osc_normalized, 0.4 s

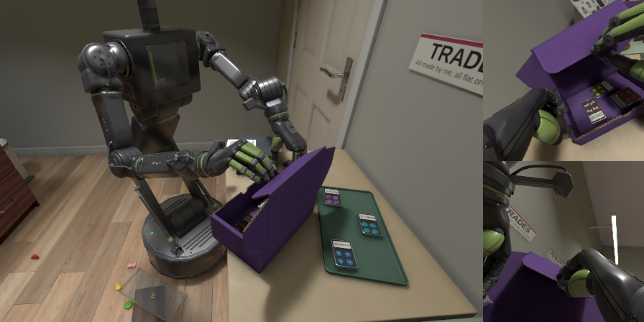R 666 -172 177, 93 23 -28, 29 -1 96, 0, tips 14 43 124, 21 53 126, 4 51 125, -13 51 122, -28 51 109. L 631 -49 93, -1 -21 -98, -100 3 0, 26, tips 15 -26 125, 21 -67 125, 4 -68 125, -12 -68 122, -28 -70 110. Base. Camera 879 -519 481, -53 63 -56, 76 65 0

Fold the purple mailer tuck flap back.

[-0.038, -0.004, 0.078, -0.004, 0.070, 0.000, 0.56, -0.001, -0.129, 0.012, 0.005, 0.111, 0.013, -0.001, 0.101, 0.011, -0.007, 0.102, 0.006, -0.004, 0.095, 0.004, 0.000, 0.000, 0.000, 0.000, 0.000, 0.000, 0.16, -0.003, 0.048, 0.000, 0.000, -0.032, 0.000, 0.000, -0.035, 0.003, 0.000, -0.030, 0.000, -0.001, -0.030, 0.000, 0.000, 0.000, 0.000]
